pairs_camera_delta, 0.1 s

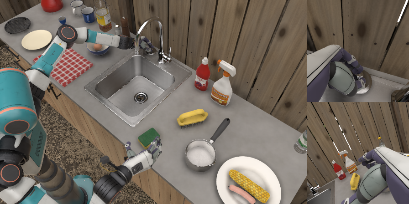R -37 150 988, 5 -52 85, 97 -17 -16, 93, tips 15 -10 122, 21 103 119, 4 105 123, -13 105 119, -28 101 98. L -16 -336 1668, 69 49 53, -13 80 -58, 15, tips 15 -33 121, 23 -62 122, 7 -64 122, -8 -29 72, -16 -30 63. Camera 2079, -4 -59 -80

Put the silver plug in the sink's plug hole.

R: position x=+0 y=+0 z=+0 | L: position x=-3 y=-4 z=-7 rotation rx=+0.0 ry=-0.3 rz=+0.5 grip=-15 thumb thumb_x=+2 thumb_y=-15 thumb_z=-5 index index_x=+0 index_y=+7 index_z=-1 middle middle_x=-1 middle_y=+6 middle_z=-2 ring ring_x=+0 ring_y=+1 ring_z=-3 little little_x=+1 little_y=+0 little_z=-3
